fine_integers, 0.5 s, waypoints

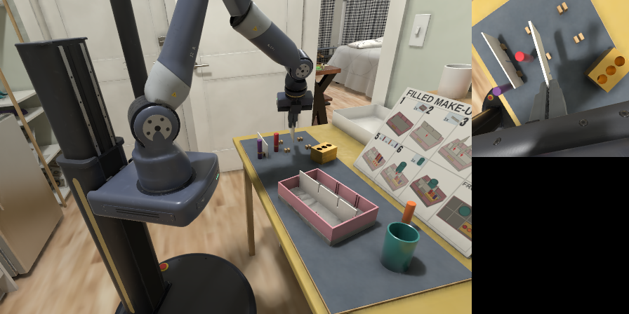R 381 345 932, -7 31 -95, 98 21 0, 2. Base. Camera 426 -532 1278, -25 84 -48, 97 25 -7
38085,34526,93161,-18055,-22352,-2998,169,0,0,0

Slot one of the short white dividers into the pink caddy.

44696,16408,93661,-24355,-16440,-4028,0,1,-3,1
